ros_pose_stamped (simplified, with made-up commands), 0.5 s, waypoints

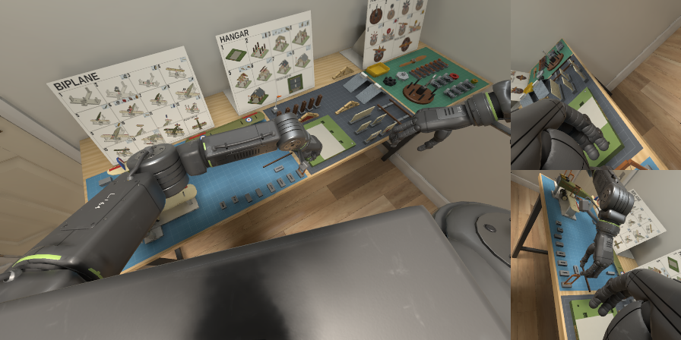R 301 -450 1045, 0 0 -100, 50 87 0, 50, tips 13 8 104, 20 70 105, 5 70 105, -8 34 55, -18 33 50. L 390 -249 906, 1 0 -100, -26 97 0, 14, tips 12 -26 105, 20 -53 105, 5 -52 105, -9 -34 55, -18 -33 50. Base. Head -12 62. Camera 116 -17 1424, 46 -10 -88, -22 -98 0
right_pose: {position: {x: 0.3011, y: -0.4499, z: 1.0450}, orientation: {x: -0.259, y: -0.966, z: 0.002, w: 0.002}}
right_gripper: {position: 0.0499}
right_thumb: {thumb_x: 0.0126, thumb_y: 0.0078, thumb_z: 0.1042}
right_index: {index_x: 0.0197, index_y: 0.0701, index_z: 0.1053}
right_middle: {middle_x: 0.0049, middle_y: 0.0704, middle_z: 0.1049}
right_ring: {ring_x: -0.0080, ring_y: 0.0338, ring_z: 0.0555}
right_little: {little_x: -0.0180, little_y: 0.0329, little_z: 0.0499}
left_pose: {position: {x: 0.3899, y: -0.2487, z: 0.9064}, orientation: {x: -0.132, y: 0.991, z: 0.000, w: 0.003}}
left_gripper: {position: 0.0140}
left_thumb: {thumb_x: 0.0123, thumb_y: -0.0259, thumb_z: 0.1046}
left_index: {index_x: 0.0200, index_y: -0.0527, index_z: 0.1051}
left_middle: {middle_x: 0.0051, middle_y: -0.0523, middle_z: 0.1052}
left_ring: {ring_x: -0.0085, ring_y: -0.0337, ring_z: 0.0551}
left_little: {little_x: -0.0182, little_y: -0.0329, little_z: 0.0498}
base: {forward: 0.0000, left: 0.0000, turn_left: 0.000}
head: {pan: -0.217, tilt: 1.078}

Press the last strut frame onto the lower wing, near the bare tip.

right_pose: {position: {x: 0.3012, y: -0.4500, z: 1.0449}, orientation: {x: -0.259, y: -0.966, z: 0.002, w: 0.002}}
right_gripper: {position: 0.0503}
right_thumb: {thumb_x: 0.0125, thumb_y: 0.0079, thumb_z: 0.1042}
right_index: {index_x: 0.0194, index_y: 0.0706, index_z: 0.1053}
right_middle: {middle_x: 0.0049, middle_y: 0.0703, middle_z: 0.1049}
right_ring: {ring_x: -0.0080, ring_y: 0.0338, ring_z: 0.0547}
right_little: {little_x: -0.0179, little_y: 0.0329, little_z: 0.0500}
left_pose: {position: {x: 0.3898, y: -0.2480, z: 0.8729}, orientation: {x: -0.135, y: 0.991, z: 0.001, w: 0.001}}
left_gripper: {position: 0.0138}
left_thumb: {thumb_x: 0.0122, thumb_y: -0.0258, thumb_z: 0.1046}
left_index: {index_x: 0.0199, index_y: -0.0521, index_z: 0.1051}
left_ring: {ring_x: -0.0086, ring_y: -0.0340, ring_z: 0.0549}
left_little: {little_x: -0.0177, little_y: -0.0333, little_z: 0.0490}
